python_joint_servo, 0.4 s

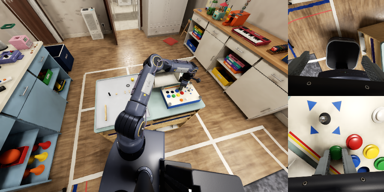R joints 107 54 -50 61 58 70 43, -287 -644 71, 0 0 -100, 31 95 0, 23. L joints -23 17 2 86 -19 86 28, 424 131 377, 0 0 -100, 0 -100 0, 110. Torso joints 472. Base. Head -83 57. Camera -22 -73 753, 7 -55 -84, -99 -12 0
right.servo_j([1.864, 0.947, -0.881, 1.069, 1.012, 1.229, 0.759])
right.gripper.move(0.023)
left.servo_j([-0.402, 0.289, 0.032, 1.505, -0.325, 1.505, 0.482])
left.gripper.move(0.110)
torso.move(0.472)
base.move(0.000, 0.000, 0.000)
head.move(-1.451, 0.986)

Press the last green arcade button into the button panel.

right.servo_j([1.862, 0.947, -0.881, 1.069, 1.010, 1.231, 0.761])
right.gripper.move(0.038)
left.servo_j([-0.403, 0.289, 0.032, 1.506, -0.325, 1.503, 0.483])
head.move(-1.449, 0.986)
